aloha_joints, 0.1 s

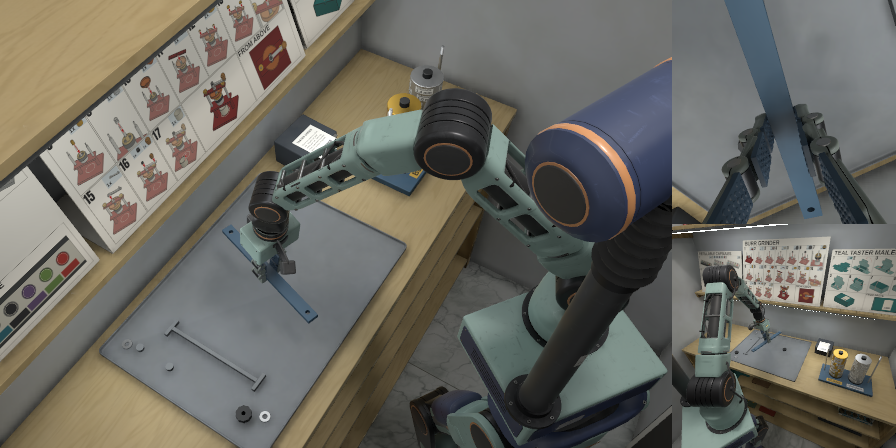R joints -57 39 -4 97 -5 36 38, 382 440 136, 16 6 -99, -33 94 1, 23. Torso joints 386. Base. Camera -323 571 1252, 55 -22 -81, -37 -93 0
[-0.992, 0.683, -0.068, 1.685, -0.083, 0.632, 0.669, 0.17, 0.386, 0.000, 0.000, 0.000]

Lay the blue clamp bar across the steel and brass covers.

[-0.942, 0.608, -0.104, 1.745, -0.065, 0.654, 0.690, 0.11, 0.386, 0.000, 0.000, 0.000]
